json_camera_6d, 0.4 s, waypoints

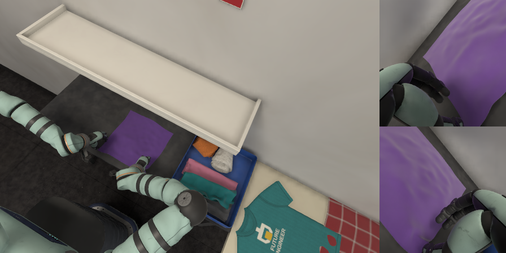R -214 184 926, -12 45 89, 40 -80 46, 32, tips 13 17 104, 18 62 105, 3 62 105. L -415 80 951, -12 45 89, -51 74 -44, 33, tips 12 -17 105, 18 -62 105, 3 -62 105. Base. Camera 1776, 12 -45 -89
{"right": {"position": [-0.214, 0.184, 0.926], "rotation": [-0.910, -0.406, 0.085, 0.398, -0.796, 0.456], "gripper": 0.032, "thumb": [0.013, 0.017, 0.104], "index": [0.018, 0.062, 0.105], "middle": [0.003, 0.062, 0.105]}, "left": {"position": [-0.415, 0.080, 0.951], "rotation": [0.851, 0.506, -0.143, -0.513, 0.738, -0.438], "gripper": 0.033, "thumb": [0.012, -0.017, 0.105], "index": [0.018, -0.062, 0.105], "middle": [0.003, -0.062, 0.105]}, "base": [0.000, 0.000, 0.000]}

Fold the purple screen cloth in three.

{"right": {"position": [-0.221, 0.200, 0.927], "rotation": [-0.900, -0.423, 0.102, 0.427, -0.814, 0.395], "gripper": 0.039, "thumb": [0.013, 0.011, 0.105], "index": [0.018, 0.067, 0.105], "middle": [0.003, 0.067, 0.105]}, "left": {"position": [-0.421, 0.095, 0.953], "rotation": [0.863, 0.487, -0.133, -0.498, 0.778, -0.384], "gripper": 0.038, "thumb": [0.012, -0.012, 0.105], "index": [0.018, -0.067, 0.105], "middle": [0.003, -0.067, 0.105]}, "base": [0.000, 0.000, 0.001]}
